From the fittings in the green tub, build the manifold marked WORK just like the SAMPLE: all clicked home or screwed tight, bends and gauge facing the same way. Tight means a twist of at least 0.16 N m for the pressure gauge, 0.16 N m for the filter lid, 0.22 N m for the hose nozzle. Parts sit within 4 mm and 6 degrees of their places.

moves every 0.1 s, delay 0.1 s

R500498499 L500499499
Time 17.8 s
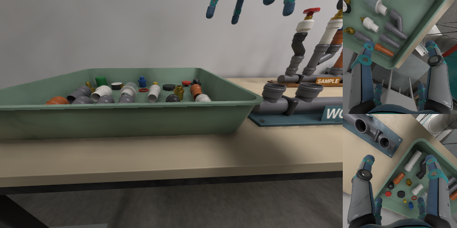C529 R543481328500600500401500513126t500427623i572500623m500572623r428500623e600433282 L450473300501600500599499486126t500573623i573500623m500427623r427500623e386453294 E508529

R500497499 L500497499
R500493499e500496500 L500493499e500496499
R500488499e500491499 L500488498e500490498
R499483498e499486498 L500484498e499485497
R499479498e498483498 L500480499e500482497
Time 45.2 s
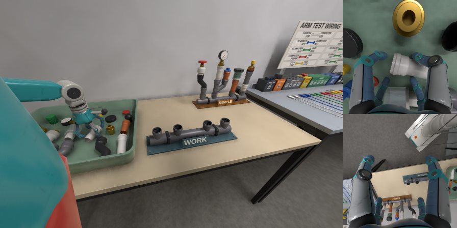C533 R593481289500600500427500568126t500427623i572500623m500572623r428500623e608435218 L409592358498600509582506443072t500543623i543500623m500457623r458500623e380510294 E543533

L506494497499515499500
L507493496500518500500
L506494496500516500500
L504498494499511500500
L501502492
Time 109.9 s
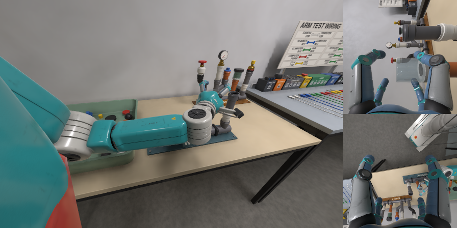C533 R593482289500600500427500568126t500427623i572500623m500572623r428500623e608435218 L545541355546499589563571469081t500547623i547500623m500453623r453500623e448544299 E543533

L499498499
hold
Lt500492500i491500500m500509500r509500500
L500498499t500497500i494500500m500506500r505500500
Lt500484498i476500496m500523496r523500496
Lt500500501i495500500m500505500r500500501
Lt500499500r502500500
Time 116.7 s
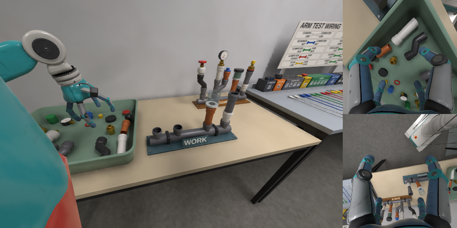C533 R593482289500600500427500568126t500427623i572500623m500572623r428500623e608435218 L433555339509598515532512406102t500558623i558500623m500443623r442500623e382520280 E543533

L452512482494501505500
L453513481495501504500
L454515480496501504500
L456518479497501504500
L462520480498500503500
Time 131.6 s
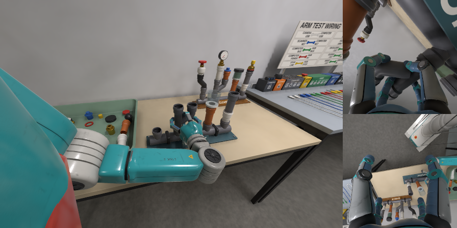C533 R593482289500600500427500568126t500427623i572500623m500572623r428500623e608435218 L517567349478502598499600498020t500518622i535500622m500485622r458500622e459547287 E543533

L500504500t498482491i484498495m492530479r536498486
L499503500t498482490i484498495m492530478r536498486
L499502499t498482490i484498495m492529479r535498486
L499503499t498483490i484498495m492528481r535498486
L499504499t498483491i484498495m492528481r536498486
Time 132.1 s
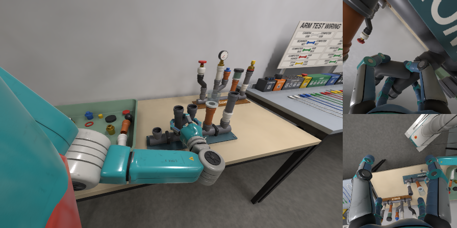C533 R593482289500600500427500568126t500427623i572500623m500572623r428500623e608435218 L517569349478501598499600499020t500517622i535500622m500484622r458500622e460547287 E543533

L499505499t498483491i485498496m492529481r535498487
L500506499t498484492i485498496m492529481r535498487
L500507499t498485492i486497496m492529480r536498486
L499508499498500499500t498485492i487497496m492531479r536498486
L499509499t500482488i477500491m500532477r532500490
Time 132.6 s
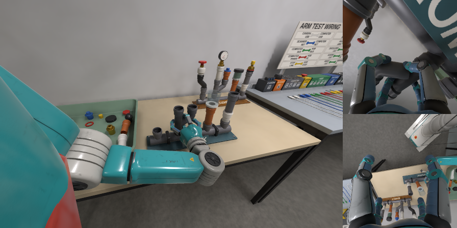C533 R593482289500600500427500568126t500427623i572500623m500572623r428500623e609435218 L517570349478500598498600500020t500516621i532500622m500482622r458500622e461547287 E543533

L500499501500500500500
L500498500499500500500
R500499501
Li480500492m500532478
hold
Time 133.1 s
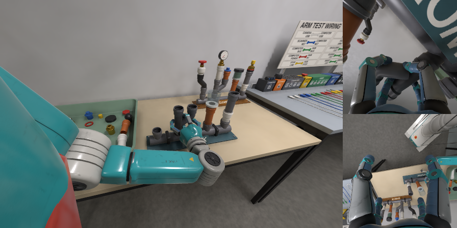C533 R593482289500600500427500568126t500427623i572500623m500572623r428500623e608435218 L517570349478501598498600499020t500515621i530500621m500482622r458500622e460547287 E543533

hold
L500498499499500498500
L500497499
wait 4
L500497498
hold
hold
Lt500491495i489500497m500518492r517500497
L500498498t500499500i499500500m500501500r501500500
Lt500501500i501500500m500499500r499500500
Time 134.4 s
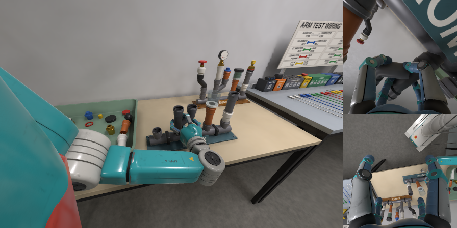C534 R593482289500600500427500568126t500427623i572500623m500572623r428500623e608435218 L517570348478502598498600498020t500516621i530500621m500482622r458500622e460547286 E543533

L500497498t500502500i502500500m500498500r498500500
Lt500503500i503500500m500498500r497500500
L500497495t500514501i509500500m500488500r493500500
L502497485t500528501i520500501m500473499r484500500
L504497474499500500500t500527501i527500500m500470499r484500500
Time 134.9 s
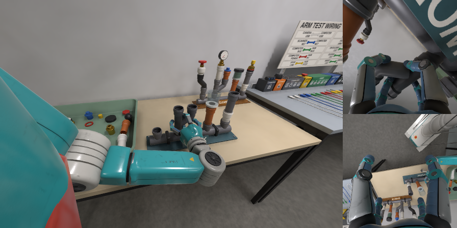C534 R593482289500600500427500568126t500427623i572500623m500572623r428500623e608435218 L517570348478502598499600498032t500522622i535500622m500477623r453500623e460547286 E543533

L498496467494498498500t500523500i518500500m500481500r491500500
L490493466490496496500t500509500i504500500m500493500r499500500
L475490475487494494500t500501500i494500500r504500500e479507468
L460488486485493493500i491500500r506500500e468506468
L451487495486493493500r507500500
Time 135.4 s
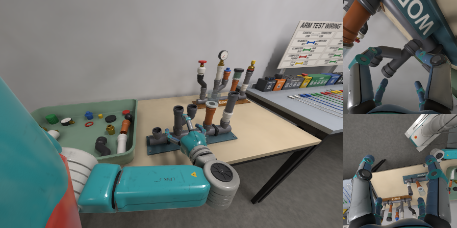C533 R593482289500600500427500568126t500427623i572500623m500572623r428500623e608435218 L513567333474516595505599485086t500550623i555500623m500451623r441500623e456549274 E543533

L449488501488494494500r507500500
L448489504489494494500r507500500
L448490505489494494500
L448491505490495495500
L448491506491495495500e465494493
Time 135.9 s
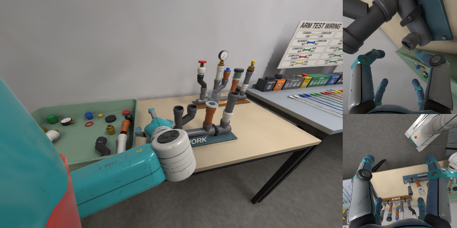C533 R593482289500600500427500568126t500427623i572500623m500572623r428500623e608435218 L486563333467542585520591463084t500549623i549500623m500451623r450500623e435550264 E543533

L448492507491494495500e466492494
L448493507491494494500e467491493
L448494506491495494500
L448494506492495495500
L448495507492494495500
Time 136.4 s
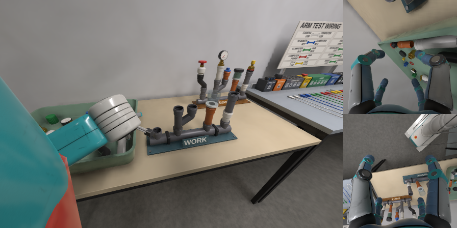C533 R593482289500600500427500568126t500427623i572500623m500572623r428500623e608435218 L455560336465561571534579449084t500549623i549500623m500451623r451500623e413544259 E543533

L447496507492494494500e470485493
L448496506492495494500e470483494
L448497506492495494500e472483494
L447498506492494494500e475483494
L447499506492494494500e476482494
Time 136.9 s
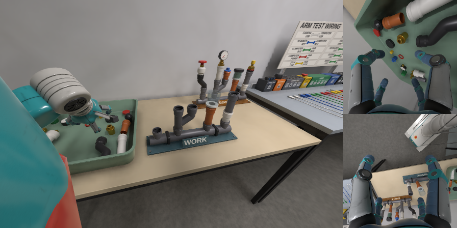C533 R593482289500600500427500568126t500427623i572500623m500572623r428500623e608435218 L429559339466573559547568443084t500549623i549500623m500451623r451500623e401537255 E543533

L447500506492495493500
L447501505492495493500
L447501505492495493500
L448502505492494493500
L448503505492494493500
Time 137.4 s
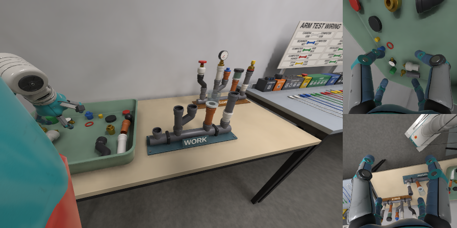C533 R593482289500600500427500568126t500427623i572500623m500572623r428500623e608435218 L400560342471585544560552440084t500549623i549500623m500451623r451500623e389527253 E543533

L447504504492495493500
L447506503492495492500
L448507503491494492500
L448509503491493491500
L450511503491493491500
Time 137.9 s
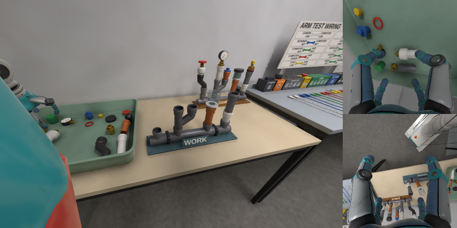C533 R593482289500600500427500568126t500427623i572500623m500572623r428500623e609435218 L370564344481595525574530440084t500549623i549500623m500451623r451500623e380518260 E543533

L456514502492494491500
L463516501492495491500
L474517500493495492500
L484515500494495494500
L492509499496497496500
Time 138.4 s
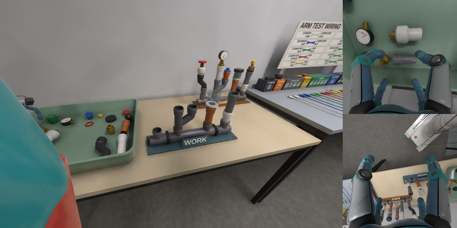C533 R593482289500600500427500568126t500427623i572500623m500572623r428500623e609435218 L352572344495599511583510445084t500549623i549500623m500451623r451500623e378516270 E543533

L497503499
hold
hold
hold
hold
hold
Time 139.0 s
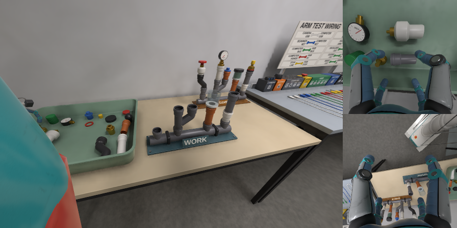C533 R593482289500600500427500568126t500427623i572500623m500572623r428500623e608435218 L350575344499600508585505447084t500549623i549500623m500451623r451500623e378515274 E543533

L499499500
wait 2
L500499500
hold
L499500500t500497500i495500500m500504500r504500500
L497509499500499500500m500505500r505500500
L496520498t500497500i495500500m500505500r505500500
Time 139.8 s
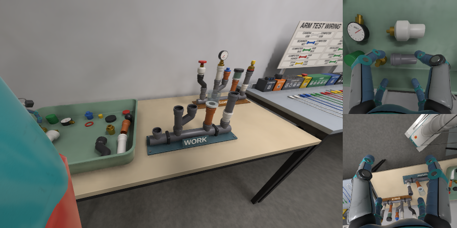C533 R593482289500600500427500568126t500427623i572500623m500572623r428500623e608435218 L349576344499600508585505447081t500547623i547500623m500453623r453500623e378515274 E543533

L496527498500498500500t500495500i496500500m500504500r504500500
L497527499t500493500i491500499m500509499r509500499
L498523499t500497500i498500500m500502500r502500500
L499517499t500493499i489500499m500511499r511500499
L499509499t500501501i503500501m500498501r498500501
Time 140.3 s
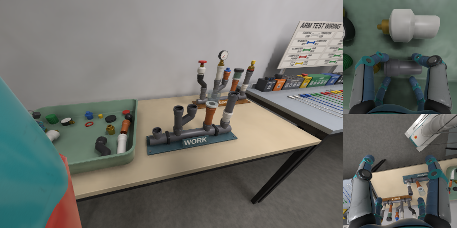C533 R593482289500600500427500568126t500427623i572500623m500572623r428500623e608435218 L348591344499600507586505449065t500540623i538500622m500461623r461500623e382520278 E543533

L500502500t500502501
Li506500501m500494501
Lt500501500i503500500m500497500r497500500
Lt500495500i495500500m500505500r505500500
Li495500500m500505500
Lt500494500i495500500m500505500
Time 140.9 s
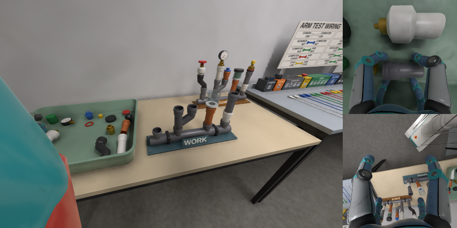C533 R593482289500600500427500568126t500427623i572500623m500572623r428500623e608435218 L348592344499600507586505449065t500539624i540500623m500460624r461500624e382520278 E543533

Lt500494500i495500500m500506500r506500500
Lt500494500i495500500m500506500r506500500
Lt500494500i499500500m500501500r506500500
Lt500494499m500500499r506500499
Lt500494499r506500499
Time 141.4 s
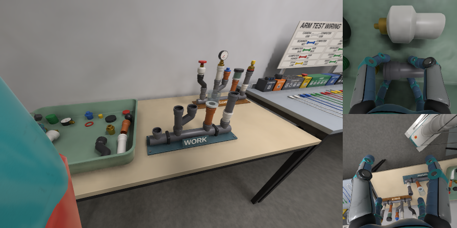C533 R593482289500600500427500568126t500427623i572500623m500572623r428500623e608435218 L348592344499600508586505449053t500531624i536500624m500464624r469500624e382520278 E543533

Lt500498499i497500499m500504499r502500499
Lt500490496i483500495m500518495r515500495
Lt500480491i470500488m500531488r527500487
Lt500475488i464500483m500537482r535500481
hold
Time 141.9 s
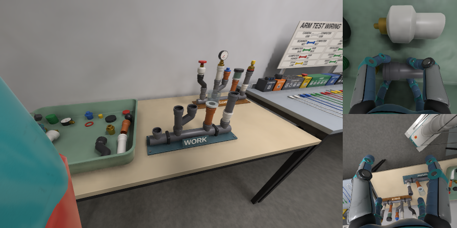C533 R593482289500600500427500568126t500427623i572500623m500572623r428500623e608435218 L348592344499600507586505449048t500527622i534500623m500466623r472500623e382520278 E543533

Lr532500482
Lm500535483
L500497500
L500485500
L501471500
L511465504
L523465508
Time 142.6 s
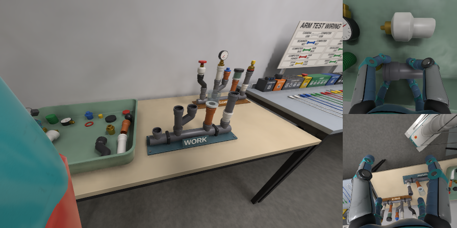C533 R593482289500600500427500568126t500427623i572500623m500572623r428500623e608435218 L348584344498600508586505449047t500527622i533500622m500467622r473500622e381519276 E543533

L535471512
L544477513501500500500
L549481512504499502500
L549482510507497504500
L550483508510496506500
